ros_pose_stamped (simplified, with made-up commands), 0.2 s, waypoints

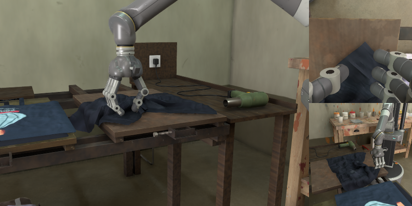R 717 9 57, -1 1 -100, 76 64 0, 36, tips 0 -31 175, 30 28 178, 0 28 178, -30 28 178. Camera 336 964 302, 28 -94 -22, -96 -28 0
pose: {position: {x: 0.7175, y: 0.0086, z: 0.0567}, orientation: {x: -0.422, y: -0.907, z: -0.005, w: 0.006}}
gripper: {position: 0.0360}
thumb: {thumb_x: 0.0000, thumb_y: -0.0308, thumb_z: 0.1750}
index: {index_x: 0.0303, index_y: 0.0284, index_z: 0.1776}
middle: {middle_x: 0.0000, middle_y: 0.0284, middle_z: 0.1776}
ring: {ring_x: -0.0303, ring_y: 0.0284, ring_z: 0.1776}

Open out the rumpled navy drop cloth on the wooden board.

pose: {position: {x: 0.7240, y: 0.0084, z: 0.0395}, orientation: {x: -0.426, y: -0.905, z: -0.010, w: 0.000}}
gripper: {position: 0.0397}
thumb: {thumb_x: 0.0000, thumb_y: -0.0328, thumb_z: 0.1758}
index: {index_x: 0.0303, index_y: 0.0310, index_z: 0.1780}
middle: {middle_x: 0.0000, middle_y: 0.0310, middle_z: 0.1780}
ring: {ring_x: -0.0303, ring_y: 0.0310, ring_z: 0.1780}
